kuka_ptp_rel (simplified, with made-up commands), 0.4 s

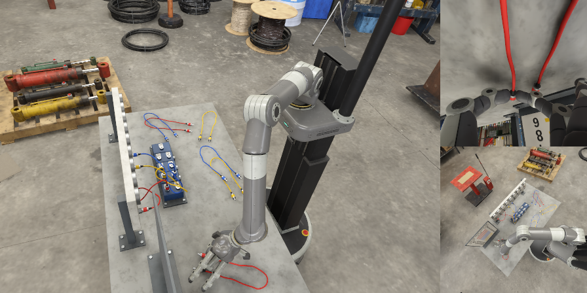R joints -31 76 22 80 -104 57 45, 601 368 861, 49 -23 -84, 60 79 14, 8, tips 0 -18 158, 30 119 161, 0 14 160, -30 119 162. Torso joints 969. Base. Camera 836 868 1989, -32 -65 -69, -93 37 8

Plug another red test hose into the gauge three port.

PTP_REL {A1 0.79, A2 -6.08, A3 0.92, A4 4.33, A5 2.53, A6 1.17, A7 -2.36}
GRIP(0.0)
SET_thumb({thumb_x 0.0, thumb_y 2.2, thumb_z -1.6})
SET_index({index_x 0.0, index_y -8.8, index_z 5.8})
SET_middle({middle_x 0.0, middle_y -2.2, middle_z -0.7})
SET_ring({ring_x 0.0, ring_y -6.6, ring_z 5.0})
